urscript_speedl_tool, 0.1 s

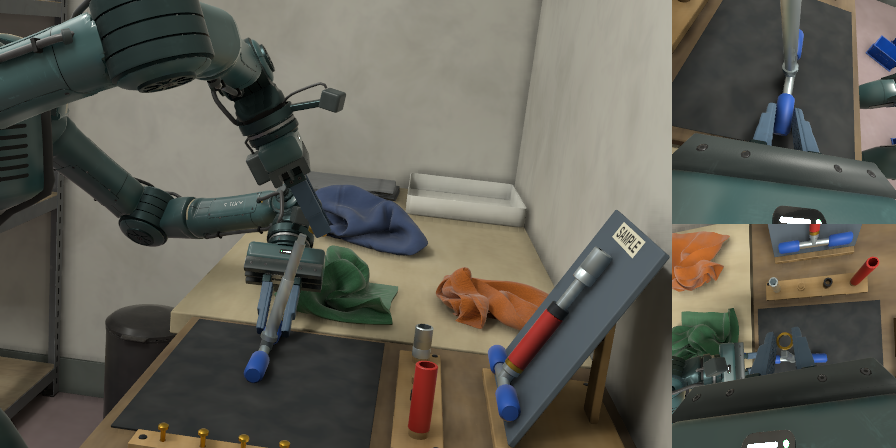R 2 232 995, 52 85 6, 5 3 -100, 23. L -47 401 1072, -6 67 -74, -100 0 8, 23. Base. Camera 420, 2 23 97, 100 -10 0

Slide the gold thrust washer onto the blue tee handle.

speedl(in_tool([-0.050, -0.009, 0.002, 0.00, 0.00, 0.00]), a=5) # right
rq_move(255) # right
speedl(in_tool([0.000, 0.000, 0.000, 0.00, 0.00, 0.00]), a=5) # left
rq_move(254) # left
set_base([0.000, 0.000, 0.00])
